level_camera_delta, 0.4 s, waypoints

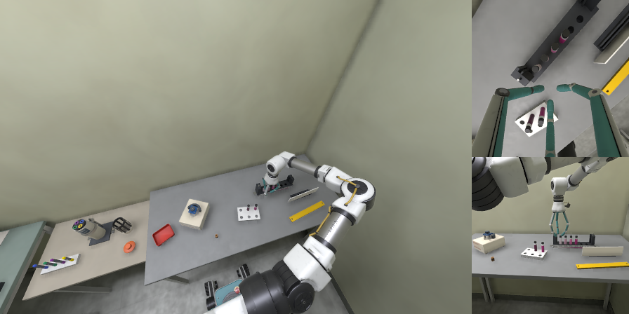R 207 939 520, 0 100 1, 48 1 -88, 31, tips 0 -22 199, 19 11 199, -19 11 199. Base. Camera 1061, 0 75 66, 100 1 0

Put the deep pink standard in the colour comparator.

R424506426499502501499t500499500i500500500m501500500 B500500500
